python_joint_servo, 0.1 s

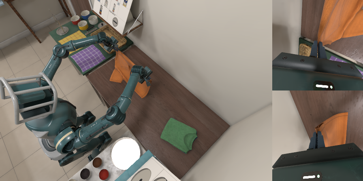R joints 117 21 -119 55 -73 68 -56, 683 -198 201, 45 -1 -89, -89 5 -45, 3. L joints 115 18 -117 49 -72 68 -64, 697 187 200, 45 -1 -89, -89 3 -45, 5. Torso joints 251. Base. Camera 246 -623 1143, 28 39 -88, 74 -67 -5
right.servo_j([2.047, 0.361, -2.072, 0.965, -1.275, 1.181, -0.981])
right.gripper.move(0.003)
left.servo_j([2.006, 0.310, -2.046, 0.856, -1.250, 1.181, -1.108])
left.gripper.move(0.005)
torso.move(0.251)
base.move(0.000, 0.000, 0.000)

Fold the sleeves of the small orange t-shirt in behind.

right.servo_j([2.048, 0.370, -2.076, 0.991, -1.283, 1.169, -0.964])
right.gripper.move(0.000)
left.servo_j([2.010, 0.325, -2.051, 0.892, -1.258, 1.169, -1.089])
left.gripper.move(0.007)
